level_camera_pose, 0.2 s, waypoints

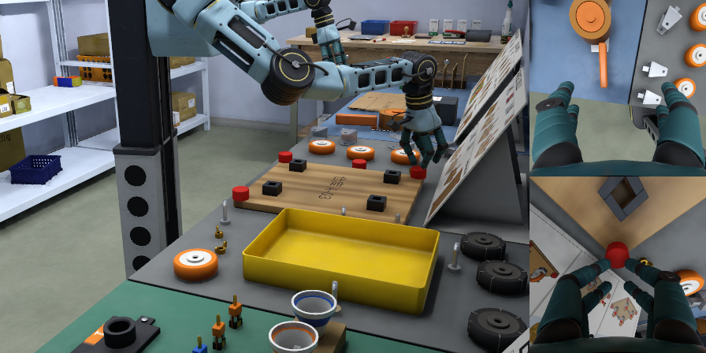R 372 412 1268, 20 97 10, -47 0 89, 17, tips 19 -17 131, 19 17 131, -19 16 131, -19 -17 131. L 222 280 1761, 29 95 -12, -24 -5 -97, 112, tips 19 66 131, 19 -66 131, -19 -66 131, -19 66 131. Base. Camera 1316, 0 34 94, 100 1 0
R593603567520597510453500589017t500500500i500500500m500500500r500500500 L555570690529595488476495403112t500500500i500500500m500500500r500500500 B500500500

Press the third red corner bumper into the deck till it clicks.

R593603567520597510453500589009t500506498i500492497m500492497r500508497
